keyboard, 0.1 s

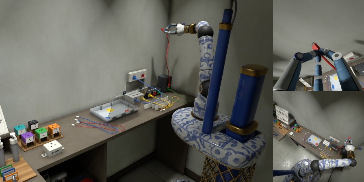R 238 231 1902, -89 18 41, 11 98 -18, 0, tips 0 -8 146, 9 3 147, -6 2 148. Base. Camera 1556, 2 36 93, 100 -5 0

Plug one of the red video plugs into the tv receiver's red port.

-
